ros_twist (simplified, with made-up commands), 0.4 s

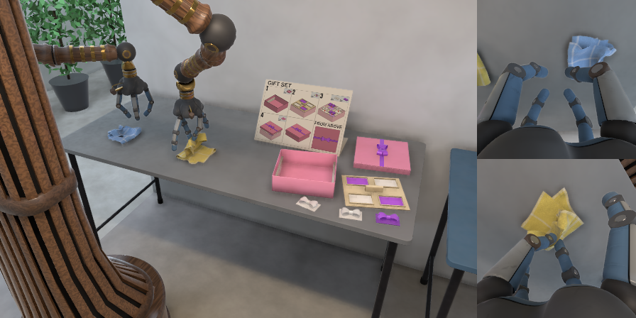R 540 -209 91, 0 0 -100, 8 100 0, 0, tips 0 -13 181, 115 0 177, 0 5 182, -115 0 177. L 555 90 138, 0 0 -100, -64 77 0, 54, tips 0 37 179, 37 0 179, 0 -37 179, -36 0 178. Base. Camera -678 -1068 858, 76 39 -52, 45 -89 -3

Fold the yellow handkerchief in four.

right_twist: {linear: {x: 0.012, y: 0.126, z: 0.072}, angular: {x: 0.00, y: 0.00, z: 0.00}}
right_gripper: {position: 0.000}
right_thumb: {thumb_x: 0.000, thumb_y: 0.000, thumb_z: 0.000}
right_index: {index_x: 0.000, index_y: 0.000, index_z: 0.000}
right_middle: {middle_x: 0.000, middle_y: 0.000, middle_z: 0.000}
right_ring: {ring_x: 0.000, ring_y: 0.000, ring_z: 0.000}
left_twist: {linear: {x: 0.000, y: 0.000, z: 0.000}, angular: {x: 0.00, y: 0.00, z: 0.00}}
left_gripper: {position: 0.054}
left_thumb: {thumb_x: 0.000, thumb_y: 0.000, thumb_z: 0.000}
left_index: {index_x: 0.000, index_y: 0.000, index_z: 0.000}
left_middle: {middle_x: 0.000, middle_y: 0.000, middle_z: 0.000}
left_ring: {ring_x: 0.000, ring_y: 0.000, ring_z: 0.000}
cmd_vel: {linear: {x: 0.000, y: 0.000}, angular: {z: 0.000}}
